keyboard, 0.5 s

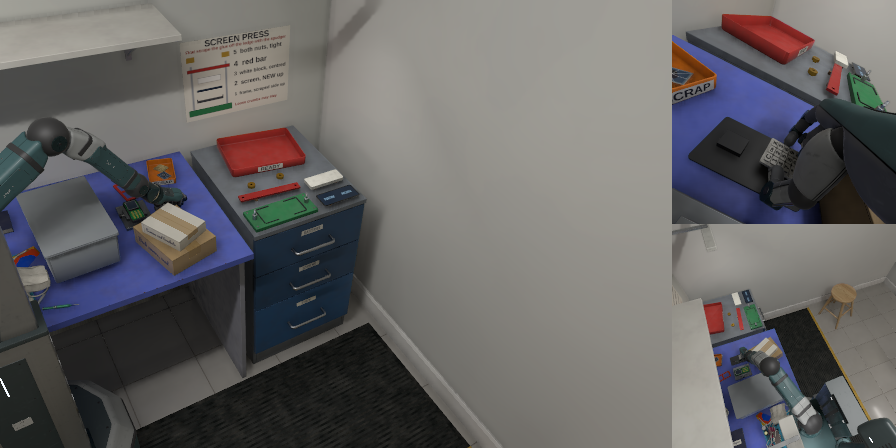R -456 1331 1546, -16 95 28, 87 0 50, 19, tips 18 23 107, 17 69 108, 6 45 63. Base. Camera 1343, 6 66 75, 100 -9 0

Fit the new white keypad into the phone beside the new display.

> a49 r35 s30 i1 q1 x15
